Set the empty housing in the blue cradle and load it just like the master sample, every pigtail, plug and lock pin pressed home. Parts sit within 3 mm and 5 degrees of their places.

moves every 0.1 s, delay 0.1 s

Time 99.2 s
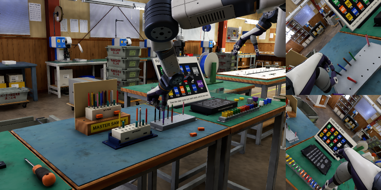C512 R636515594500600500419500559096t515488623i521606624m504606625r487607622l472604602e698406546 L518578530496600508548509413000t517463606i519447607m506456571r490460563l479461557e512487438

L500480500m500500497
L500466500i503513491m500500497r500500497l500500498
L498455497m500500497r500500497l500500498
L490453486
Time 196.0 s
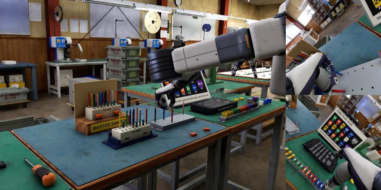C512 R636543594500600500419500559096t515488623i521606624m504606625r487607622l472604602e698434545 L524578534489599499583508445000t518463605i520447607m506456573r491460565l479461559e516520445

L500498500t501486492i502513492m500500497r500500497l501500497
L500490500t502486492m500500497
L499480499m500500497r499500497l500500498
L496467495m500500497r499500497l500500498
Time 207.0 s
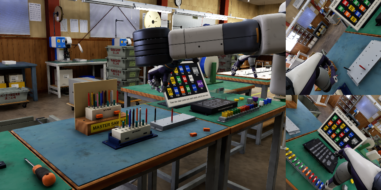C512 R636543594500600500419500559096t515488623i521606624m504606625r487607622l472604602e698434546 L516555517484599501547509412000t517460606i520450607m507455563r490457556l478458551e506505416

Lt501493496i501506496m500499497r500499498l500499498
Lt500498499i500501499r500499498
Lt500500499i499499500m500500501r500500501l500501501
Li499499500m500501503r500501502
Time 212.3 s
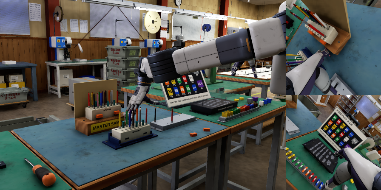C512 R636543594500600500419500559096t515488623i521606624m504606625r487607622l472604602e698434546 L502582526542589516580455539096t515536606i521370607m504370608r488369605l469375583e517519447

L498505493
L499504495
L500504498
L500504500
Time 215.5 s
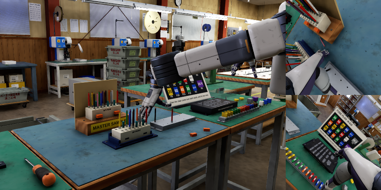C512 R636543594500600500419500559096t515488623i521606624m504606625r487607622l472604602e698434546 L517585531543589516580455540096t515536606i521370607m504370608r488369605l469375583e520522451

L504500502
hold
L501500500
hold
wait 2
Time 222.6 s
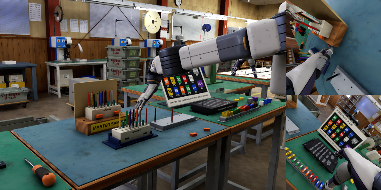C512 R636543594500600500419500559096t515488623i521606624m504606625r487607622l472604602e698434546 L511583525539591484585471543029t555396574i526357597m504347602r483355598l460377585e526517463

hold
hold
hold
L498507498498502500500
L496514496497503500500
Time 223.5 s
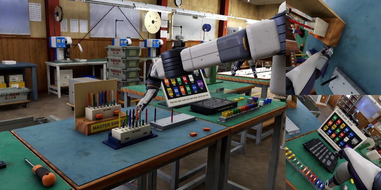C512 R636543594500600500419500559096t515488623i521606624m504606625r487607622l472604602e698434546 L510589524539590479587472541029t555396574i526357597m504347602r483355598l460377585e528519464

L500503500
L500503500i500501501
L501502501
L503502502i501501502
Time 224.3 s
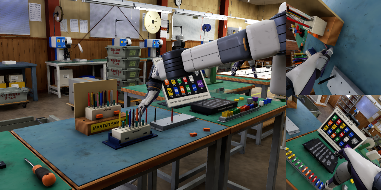C512 R636543594500600500419500559096t515488623i521606624m504606625r487607622l472604602e698434546 L512590524538590479587473541031t555396574i526355595m504347602r483355598l460377585e530520465

Li502503503
hold
hold
L502501501i502503504
L504501502
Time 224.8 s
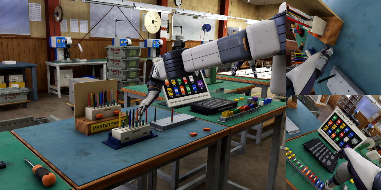C512 R636543594500600500419500559096t515488623i521606624m504606625r487607622l472604602e698434546 L512590525538590479587473541030t555396574i526355595m504347602r483355598l460377585e530520465

L506501502i502504504
L505501502i502502503
Li502503503
L502501501i502504504
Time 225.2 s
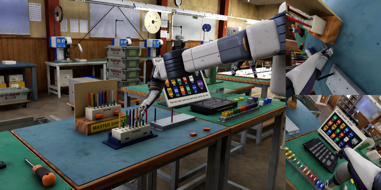C512 R636543594500600500419500559096t515488623i521606624m504606625r487607622l472604602e698434546 L514590525538590479587473541030t555396574i527355595m504347602r483355598l460377585e530520466

Li502503503
Li501504504
L500501500i501504504
hold
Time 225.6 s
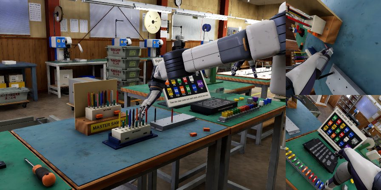C512 R636543594500600500419500559096t515488623i521606624m504606625r487607622l472604602e698434546 L514590525538590479587473541030t555396574i527356596m504347602r483355598l460377585e530520466

Li501504504
Li501504505
Li501503504
Li501504505
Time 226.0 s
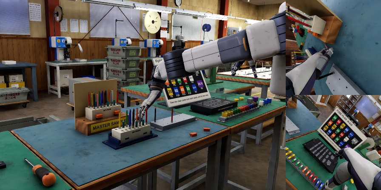C512 R636543594500600500419500559096t515488623i521606624m504606625r487607622l472604602e698434546 L514590525538590479587473541029t555396574i527357597m504347602r483355598l460377585e530520466

Li502503504
hold
Li502503503
hold
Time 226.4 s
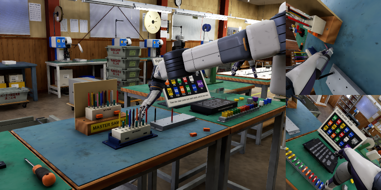C512 R636543594500600500419500559096t515488623i521606624m504606625r487607622l472604602e698434546 L514590526538590479587474541030t555396574i526357598m504347602r483355598l460377585e530520466

hold
Li502502502
Li502503502
L502502500
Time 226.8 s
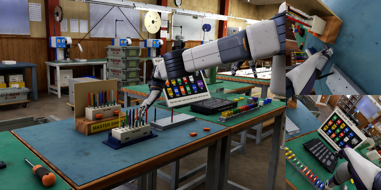C512 R636543594500600500419500559096t515488623i521606624m504606625r487607622l472604602e698434546 L514590526538590479587474541030t555396574i526357597m504347602r483355598l460377585e530520466

L503501501
L506501503500500498500
L508499504500501496500i502502502
L509498504500501495500
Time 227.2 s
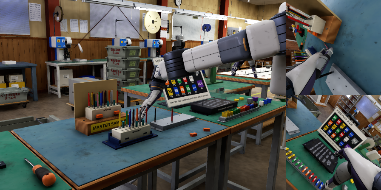C512 R636543594500600500419500559096t515488623i521606624m504606625r487607622l472604602e698434546 L515590526538590479587473541029t555396574i527357597m504347602r483355598l460377585e531520467

L509498504500501495500i502501502
L510498505499501494500
L510498505499501494500i501502503
L510497505500501494500i501504505
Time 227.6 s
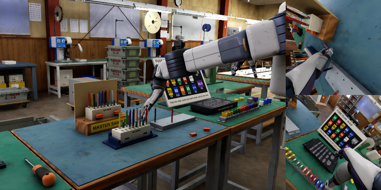C512 R636543594500600500419500559096t515488623i521606624m504606625r487607622l472604602e698434546 L519589528543587477586468541030t555396574i527355595m504347602r483355598l460377585e533520469

L510498504500501495500
L510498504500501495500i501505505
L509498504500501495500
L507498504500501495500
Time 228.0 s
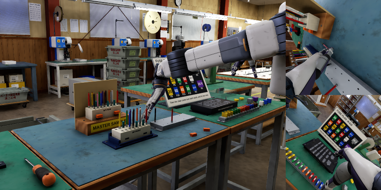C512 R636543594500600500419500559096t515488623i521606624m504606625r487607622l472604602e698434546 L522587529547585476584464540030t555396574i527356596m504347602r483355598l460377585e534519470

L506499503i501504504
L504500502500500496500i501504504
L503501501500500497500i502504505
L501501500
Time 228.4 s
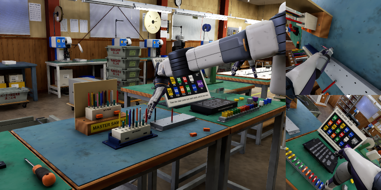C512 R636543594500600500419500559096t515488623i521606624m504606625r487607622l472604602e698434546 L524586530550583476583461540029t555396574i526358597m504347602r483355598l460377585e535519472

Li502503504
hold
Li503502503
hold
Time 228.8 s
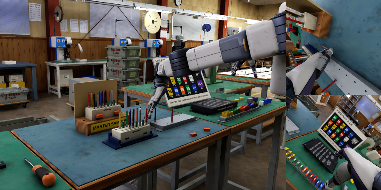C512 R636543594500600500419500559096t515488623i521606624m504606625r487607622l472604602e698434546 L525586530550583476583461540029t555396574i526357598m504347602r483355598l460377585e535519472

Li503502502
Li503501501
hold
Li503502502
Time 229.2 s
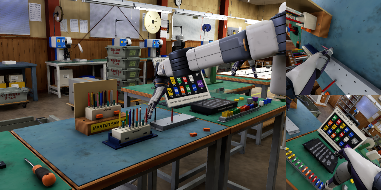C512 R636543594500600500419500559096t515488623i521606624m504606625r487607622l472604602e698434546 L525586530550583476583461540030t555396574i527357598m504347602r483355598l460377585e535519472

L500501500i503502502
L500493500
L500483500i503502501e492488497
L498472498502503502500i501502501e482481489
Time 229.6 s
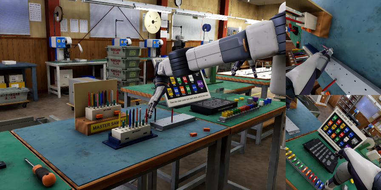C512 R636543594500600500419500559096t515488623i521606624m504606625r487607622l472604602e698434546 L525584531551583476583460539029t555396574i529359599m504347602r483355598l460377585e534517471

L498466494505507507500i498499498e473477480
L498464491507509511500i498498498e470472475
L499464490508510512500i498498498e473468476
L499471492506508510500e481469481
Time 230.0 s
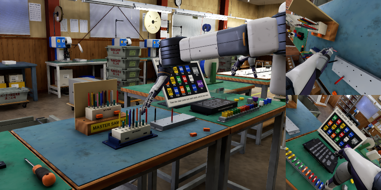C512 R636543594500600500419500559096t515488623i521606624m504606625r487607622l472604602e698434545 L524570528537590478591469527029t555396574i527357597m504347602r483355598l460377585e524507463

L499479494504506507500e488477487
L499489497502503503500e494487493
hold
hold
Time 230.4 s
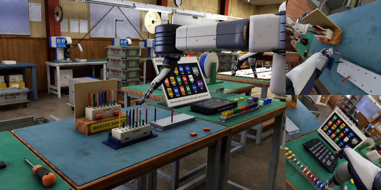C512 R636543594500600500419500559096t515488623i521606624m504606625r487607622l472604602e698434546 L523565526530593480594474521029t555396574i527357597m504347602r483355598l460377585e520501459

hold
Lt502501500i500500501
Lt515513508i496507508m500515512r500505505l500501501
Lt523540525i493517516m499561523r501537522l501515512
Lt507569542i490526521m501598497r505584511l508552518
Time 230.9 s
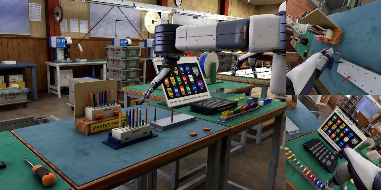C512 R636543594500600500419500559096t515488623i521606624m504606625r487607622l472604602e698434546 L523565526530593480594474521030t559399576i526358599m504350605r483356599l460377585e520501459

Lt468588543i492525517m502588461r507595470l516578492
Lt444578527r506564448l516565465
Lt453549508i499513506m501512474r503521457l515529459
Lt473519499i500507503m501502493l507503478
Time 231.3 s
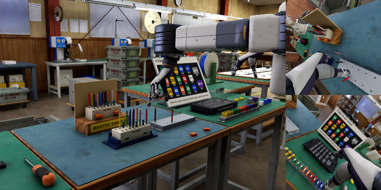C512 R636543594500600500419500559096t515488623i521606624m504606625r487607622l472604602e698434546 L523565526531593480594474521052t545488626i516387621m505454585r489458583l473457584e520501459

Lt488510497i500505502m501501494l501501494
L499500500500502501500t493492499i499510502l501501497
L496500500502506502500t496488499i499512502m500500497
L493501499503510502500t499486496i500513501l500500498
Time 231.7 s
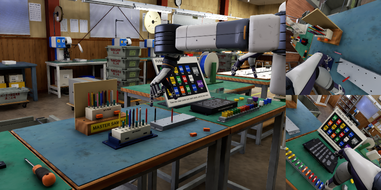C512 R636543594500600500419500559096t515488623i521606624m504606625r487607622l472604602e698434546 L523565526530593480594474520066t517508624i515396624m506457575r490460566l479461561e520501459

L490501498505512502500t500489490i500513493
L489501498505514503500t501488484i500512489
L488501499506515503500t501489486i501512483
L489501499505515503500t501487491i502510488
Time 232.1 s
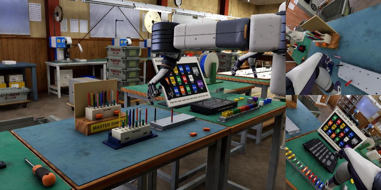C512 R636543594500600500419500559096t515488623i521606624m504606625r487607622l472604602e698434546 L519565526524595481597476504038t516489615i515416619m506456574r490460566l479461560e517499455

L489501499505515503500t501490497i502510494
L489501499505515504500t501488500i501509499
L488501499506515503500t501492500i501510500
L488501499506515503500t500495500i500505500
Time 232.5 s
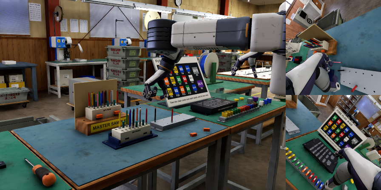C512 R636543594500600500419500559096t515488623i521606624m504606625r487607622l472604602e698434546 L514566526515598484596482480015t517473607i517430608m506456574r490460566l479461560e513498447

L488501498506515503500t500500499i500501500
L489501498505515503500t499503499i501506498m500500499r500500499l500500499
L489501498505515503500t500501500i500502500m499500500r499500500l500499500
L489502499506515503500t500499500i500503499m500500499
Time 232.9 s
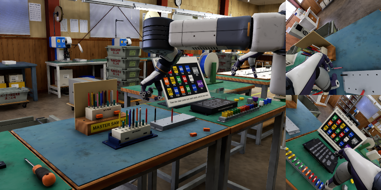C512 R636543594500600500419500559096t515488623i521606624m504606625r487607622l472604602e698434546 L510566525509599488592487462011t517471606i518434608m506456574r490460566l479461559e511498441

L488502498506515503500t501491497i501507497m500500498r500499498l500500498
L488502498506515503500t500499500i500501500m500500501r501500500l500501500
L489502498505514503500i500498501
L490503498505514503500t500503502m500500502r500500501
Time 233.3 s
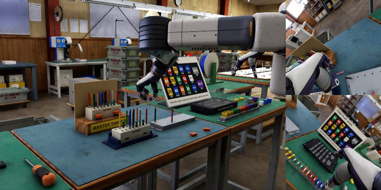C512 R636543594500600500419500559096t515488623i521606624m504606625r487607622l472604602e698434546 L504567525502600495581496441005t518468605i518440606m506457573r490460565l478461559e508499431

L491504498506515503500
L491506498506514503500
L491512498504511502500
L492519499502507502500
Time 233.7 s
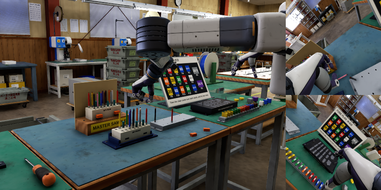C512 R636543594500600500419500559096t515488623i521606624m504606625r487607622l472604602e698434546 L501568524498600501569502428008t518470607i518436608m506457574r490460566l478461559e507500426

L494528500501503501500
L498534501
L500537500
L500534500
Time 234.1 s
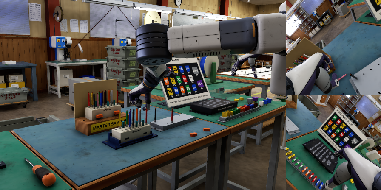C512 R636543594500600500419500559096t515488623i521606624m504606625r487607622l472604602e698434546 L499580525497600503564505424008t518470607i518436608m506457574r490460566l478461559e507507425

L500528499
L500521500
L500512500
hold
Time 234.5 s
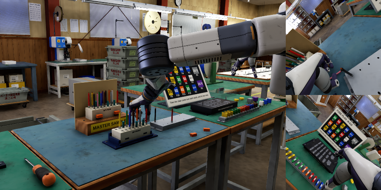C512 R636543594500600500419500559096t515488623i521606624m504606625r487607622l472604602e698434546 L499590524497600503565505424008t518470607i518436608m506457574r490460566l478461559e509512427

hold
hold
hold
L500505500500499500500
L501509500500498500500
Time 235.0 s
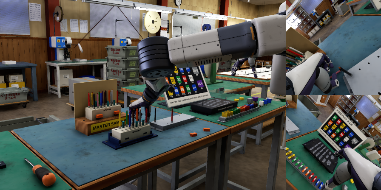C512 R636543594500600500419500559096t515488623i521606624m504606625r487607622l472604602e698434546 L499591524497600504565505424008t518470607i518436608m506457574r490460566l478461559e509513427

L501512500
L500510500
L499508500
L500506500
